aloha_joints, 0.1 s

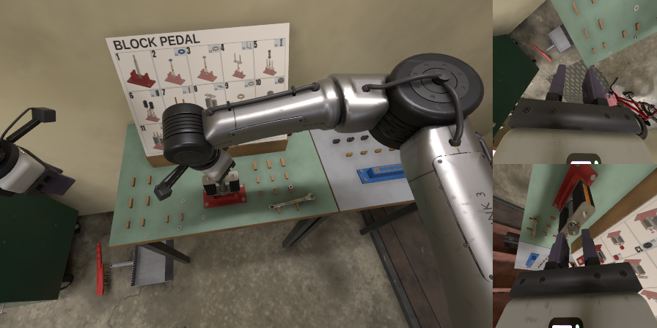R joints 99 10 -99 102 88 -90 -44, 468 23 168, 16 -16 -98, 71 71 0, 24. L joints 92 70 -85 115 93 -86 5, 471 346 203, 13 -11 -98, -65 -76 0, 31. Torso joints 272. Base. Head -8 60. Camera 226 -10 604, 49 -7 -87, -14 -99 0
[1.604, 1.215, -1.482, 2.008, 1.616, -1.502, 0.094, 0.33, 1.730, 0.182, -1.729, 1.776, 1.542, -1.574, -0.770, 0.26, 0.272, 0.000, 0.000, 0.000, -0.144, 1.049]

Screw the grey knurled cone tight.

[1.598, 1.216, -1.485, 2.009, 1.611, -1.496, 0.094, 0.33, 1.681, 0.238, -1.680, 1.824, 1.488, -1.529, -1.202, 0.26, 0.275, 0.000, 0.000, 0.000, -0.144, 1.049]
